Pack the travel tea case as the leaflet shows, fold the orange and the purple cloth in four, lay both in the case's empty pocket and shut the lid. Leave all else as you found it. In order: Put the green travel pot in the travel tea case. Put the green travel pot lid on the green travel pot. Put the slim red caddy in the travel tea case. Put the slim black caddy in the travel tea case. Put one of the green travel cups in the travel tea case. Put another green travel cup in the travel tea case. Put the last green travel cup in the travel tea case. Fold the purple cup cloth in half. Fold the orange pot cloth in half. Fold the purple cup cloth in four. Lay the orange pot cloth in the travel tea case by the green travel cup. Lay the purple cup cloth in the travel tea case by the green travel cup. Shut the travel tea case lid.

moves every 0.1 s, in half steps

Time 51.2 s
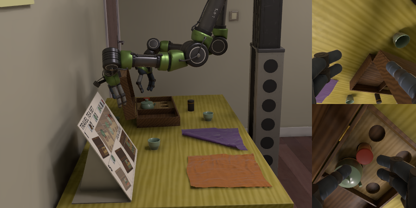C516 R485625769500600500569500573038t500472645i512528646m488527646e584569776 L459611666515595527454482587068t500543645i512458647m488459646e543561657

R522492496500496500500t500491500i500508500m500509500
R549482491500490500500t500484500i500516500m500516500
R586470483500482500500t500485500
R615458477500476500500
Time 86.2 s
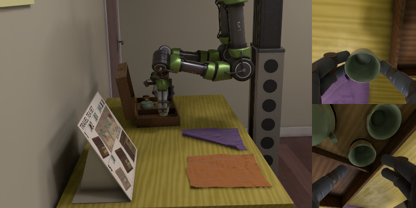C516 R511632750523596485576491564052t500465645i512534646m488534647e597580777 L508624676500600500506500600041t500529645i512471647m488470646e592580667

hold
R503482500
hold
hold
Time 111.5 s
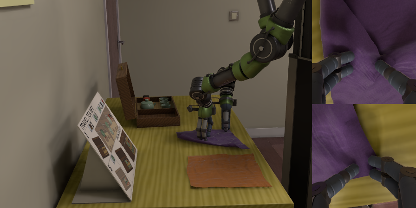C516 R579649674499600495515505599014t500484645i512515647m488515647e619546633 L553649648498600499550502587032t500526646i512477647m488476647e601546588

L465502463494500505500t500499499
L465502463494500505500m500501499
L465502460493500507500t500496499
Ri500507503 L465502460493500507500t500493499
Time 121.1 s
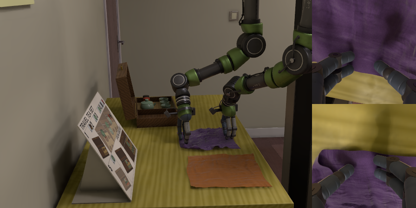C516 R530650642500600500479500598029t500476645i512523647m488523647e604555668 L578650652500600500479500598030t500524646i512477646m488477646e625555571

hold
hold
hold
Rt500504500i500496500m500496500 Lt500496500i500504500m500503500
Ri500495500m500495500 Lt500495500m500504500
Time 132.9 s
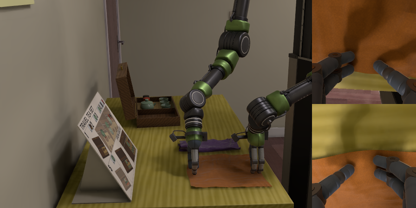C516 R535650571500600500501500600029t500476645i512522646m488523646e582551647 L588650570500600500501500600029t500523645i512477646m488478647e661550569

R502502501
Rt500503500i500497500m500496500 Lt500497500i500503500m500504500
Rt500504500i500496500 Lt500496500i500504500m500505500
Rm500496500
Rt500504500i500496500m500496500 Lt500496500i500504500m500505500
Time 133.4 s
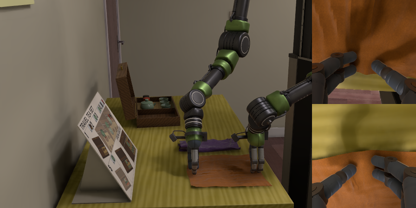C516 R535650570500600500501500600022t500480645i512519646m488519646e582551647 L588650570500600500501500600021t500520645i512481646m488482646e661550569

Rt500504500i500496500m500496500 Lt500496500i500504500m500505500
Rt500504500m500496500 Lt500496500i500504500
Rt500504500i500496500m500496500 Lt500496500i500504500m500504500
Rt500504501i500496501m500496501 Lt500496500i500504500m500504500
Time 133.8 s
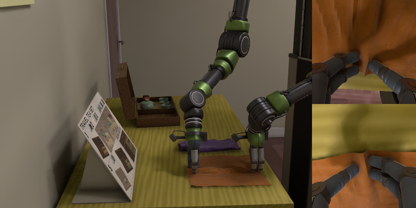C516 R535650570500600500501500600013t500484645i512515646m488515646e582551647 L588650570500600500501500600012t500515645i512485646m488487646e661550569

Rt500504501m500496501 Li500504500m500504500
Rt500504500i500496500m500496500 Lt500497500i500504500m500504500
Rt500505500i500495500m500495500 Lt500497501i500504501m500504501
Rt500505500i500495500m500494500 Lt500497501i500504501m500504501
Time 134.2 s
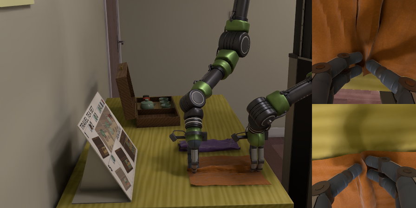C516 R535650570500600500501500600004t500489645i512510647m488510647e582551647 L588650570500600500501500600004t500511645i512490647m488491647e661550569

Rt500505500i500495500 Lt500496500i500504500m500504500
Rt500505500i500495500m500495500 Lt500495500i500506500m500505500
Rt500506500i500495500m500494500 Lt500495500i500506500m500506500
Rt500501499i500494499m500493499 Lt500499500m500501500
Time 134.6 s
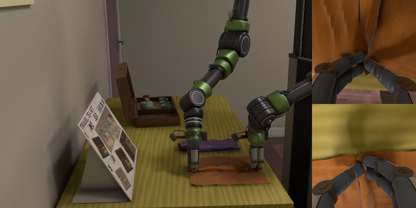C516 R535649570500600499501501600000t500492647i512507648m488508648e582551647 L588649570500600499501501600000t500509646i512493648m488493648e661550569

Ri500493499m500498499 Lt500500499i500507499
Rt500507497i500495498m500494497 Lt500492497i500507497m500507497
Rt500514495i500492496m500491496 Lt500486494i500510495m500511495
Rt500519492i500489494m500487494 Lt500482492i500512494m500515494
R503502502t500519491i500488494m500486494 L502502501i500512494
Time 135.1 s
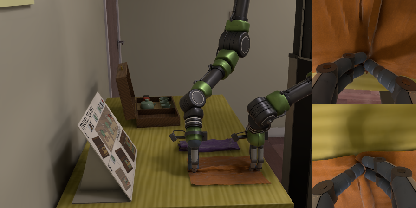C516 R535649570500600499501501600000t500492646i512505647m488507647e582551647 L588650570500600500501500600000t500509646i512495647m488495647e661550569

R502490504 L502490501m500513494
R502476504 L502476501
R500462503 L502462501
R500452500 L503452502
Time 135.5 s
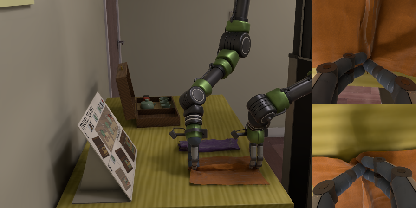C516 R535646571500600500501500600000t500494646i512505647m488505647e583552649 L588646570500600500501500600000t500508645i512496647m488495647e662550569

R502450501 L504452501
R502454501 L503454502
R500466503 L503468502
hold
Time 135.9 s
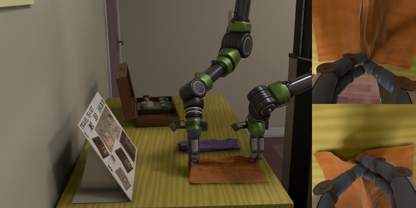C516 R535640571500600500501500600000t500494646i512505647m488505647e585553651 L588640570500600499500501600000t500508645i512496647m488495647e665549569

hold
hold
hold
hold
R498474489500498500500 L500474493
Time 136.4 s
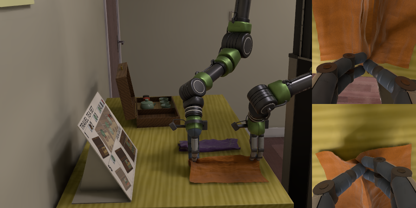C516 R535639571500600500501500600000t500494646i512505647m488505647e586553652 L588639570500600500501500600000t500508645i512496647m488495647e665549569

R496448478 L498448482
R494418464 L495418469500498500500
R494402456500496500500 L494402461500496500500
R493398445 L491400451
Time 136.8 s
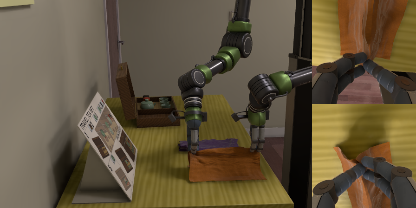C516 R534628566500600500500500600000t500494646i512505647m488505647e585553651 L587628566500600500499500600000t500508645i512496647m488495647e666548573

R490404439500496500500 L491406444
R488422437 L488426445500498500500
R486446451500498500500 L488450455
R489484487 L491486491
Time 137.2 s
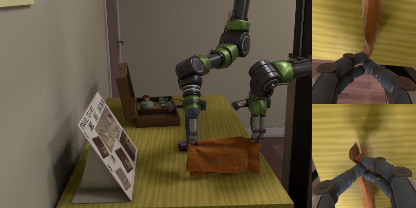C516 R532617557500600500498500600000t500494646i512505647m488505647e582551645 L585617558500600500498500600000t500508645i512496647m488495647e663548577

R493520530 L493520530
R497546562494500501500 L497546562493500500500
R500558579488500499500 L501560580488500499500
R501564584480500500500 L502566586480500500500
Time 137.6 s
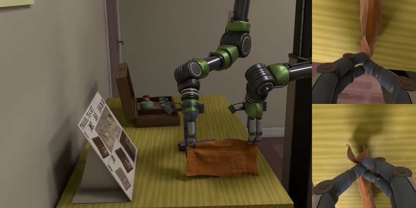C516 R532623564500600497498503600000t500494646i512505647m488505647e584552649 L584623565501600497498503600000t500508645i512496647m488495647e665548573

R500568586476500500500 L501570587474500501500
R498572585470500501500 L501572587472500502500
R498572585468500499500 L500572586470500501500
R497564582468500499500 L501566584470500501500
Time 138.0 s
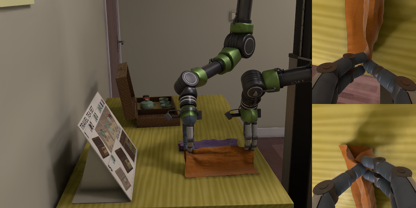C516 R531634577501598482498518598000t500494646i512505647m488505647e590554659 L584634577501598481498519598000t500508645i512496647m488495647e665549558

R499556580470500501500 L501558584472500502500
R499546576472500502500 L501548580472500502500
R501540574472500502500 L501540577474500501500
R500534572473500500500 L501536574474500501500
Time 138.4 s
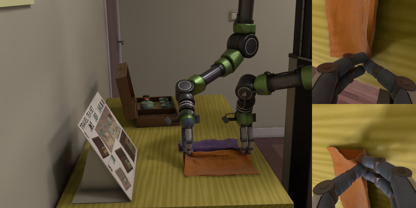C516 R531641588501595467498533594000t500494645i512505647m488505647e594555665 L584641588501594466498534594000t500508645i512496647m488495647e654551549

R500534569473500500500 L502532573476500500500
R498530565476500500500 L501530570477500501500
R499528559477502501500 L502526563480500500500
R500518542484502501500 L503518544484500501500
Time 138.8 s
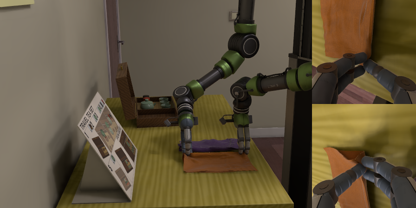C516 R531646597501589455498545589000t500494645i512505647m488505647e595555666 L584646598501589455498545589000t500508645i512496647m488495647e642554552

L503510527
hold
hold
L503500500
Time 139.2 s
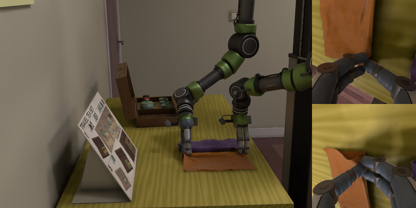C516 R531647599501588453498547588000t500494645i512505647m488505647e595555666 L584647601501588452498548588000t500508645i512496647m488495647e638555555

hold
Lm500512494
Rt500508495i500495496m500495496 Lt500492495i500504496m500505496
R502500501t500494499i500508499m500508499 Lt500505499i500491499m500492499
Rt500484500i500516500m500515500 Lt500515500i500483500m500483500
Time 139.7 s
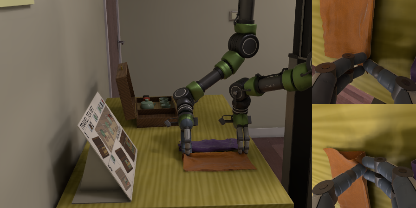C516 R531647599501588453498547588000t500494644i512506646m488506646e595555666 L584647600501588453498547588000t500508645i512494646m488494646e638555555

Rt500481501i500518501m500518501 Lt500517501i500482501m500482501
Rt500486501i500513501m500513501 Lt500513501m500487501
Rt500494500i500506500 Lt500505500i500494500
Rt500499500m500502500 Lt500501500m500499500
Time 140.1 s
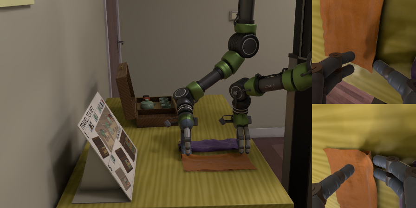C516 R531647599501588453498547588029t500476645i512523647m488523647e595555666 L584647600501588453498547588030t500524645i512477646m488477647e638555554

R502496501 L502498501
R501486508503500500500 L501488508504500501500
R501474516507500500500 L501474516508500499500
R502462518514500501500 L502462518516500499500
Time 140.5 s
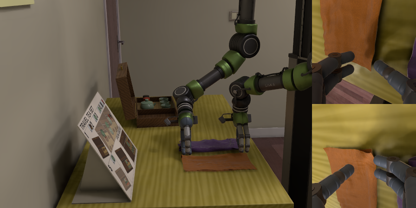C516 R531645601501589455498545589029t500476645i512523647m488523647e596555667 L584645602501589455498545589029t500524645i512477646m488478647e639555554

R501456516519500501500 L501456516520500500500
R502452511526500502500 L502452511526500502500
R503452507529500501500 L501452506529500501500
R503456502529500501500 L502458501529500501500
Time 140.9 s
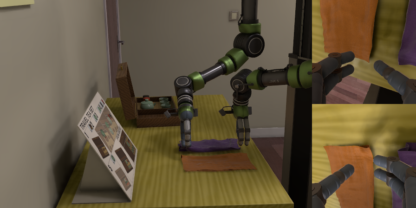C516 R531638603501594467498533594029t500476645i512523647m488523647e601555669 L584638604501594467498533594029t500524645i512477646m488478647e643554551

R502462501524500500500 L502464501524500500500
R500474500517500500500 L502476501
L502486501
hold
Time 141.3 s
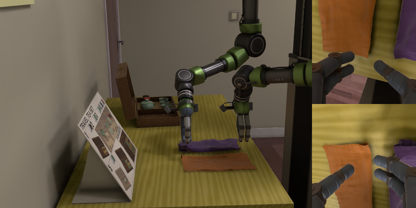C516 R531634603501597475498525597029t500476645i512523647m488523647e603555670 L584634604501597475498525597029t500524645i512477646m488478647e648553548

L500498500502500501500
hold
hold
hold
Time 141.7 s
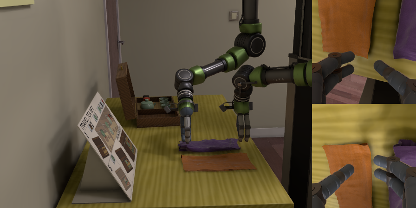C516 R531634603501597476498524597029t500476645i512523647m488523647e603555670 L584634604501597475498525597029t500524645i512477646m488478647e648553548

Rt500496500i500504500m500504500 L498498496501520498500t500504500i500496500m500496500
L494498491501542498500
Ri500503500 L488500486502574497500
L482500480502598497500
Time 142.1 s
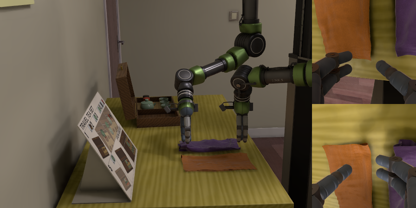C516 R531634603501597476498524597036t500473645i512526647m488526647e603555670 L582634602496597476520524595037t500528645i512474646m488474647e648553549

L478502476502616497500
L476502475504624495500
L477504474501628496500
R502498501500496500500 L476504475499630494500
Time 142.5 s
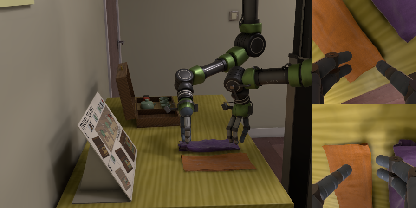C516 R531634603501597476498524597037t500472645i512526647m488527647e603555670 L578635598484597484573523564037t500528645i512473646m488474647e646554553

R504502508504480501500 L476506475498630496500
R505506514509460501500 L476506475498632496500
R508512523514430505500 L476506475498632496500
R512518531520406507500 L478506476499632494500
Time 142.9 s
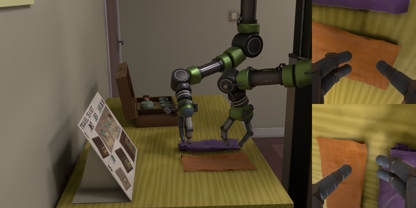C516 R531636605504598481476520595037t500472645i512526647m488527647e599555668 L574636595479598496598522503037t500528645i512473646m488474647e642554556

R516520536522386511500 L476506478498630496500
R519520538522378514500 L478506479496630495500
R520516537520374517500 L480504480496630495500
R522514538519372518500 L478502482496632495500
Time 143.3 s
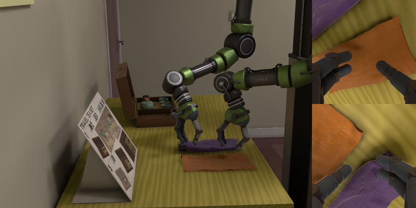C516 R534639611503600494423506564037t500472645i512526647m488527647e591555664 L570637592482598509578519441037t500528645i512473646m488474647e639555558

R523512536515372521500 L479500485495632494500
R523512536510370520500 L479500485494632495500
R524510535506370519500 L479500488491630496500
R524508535503370520500 L479498488490630497500
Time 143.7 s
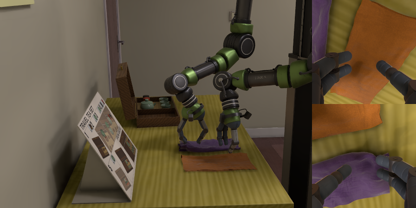C516 R537641617494600499400494502037t500472645i512526647m488527647e590555662 L567637590493599515523516404037t500528645i512473646m488474647e638555558

R524506535500370517500 L478498489488630499500
R524504535497370515500 L479496492487632501500
R524500532496370512500 L479496492486632502500
R525498533496370509500 L479494495488630503500
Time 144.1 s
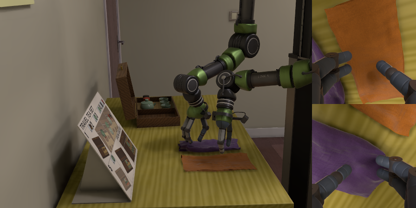C516 R540642621488599491422485439037t500472645i512526647m488527647e596555666 L563637588503599510457510410037t500528645i512473646m488474647e640555557

R525496530498368506500 L480494493488630506500
R525494530499368504500 L480494493490630507500
R526492529502368504500 L482494494490628510500
R527490527503368502500 L482496494492622511500
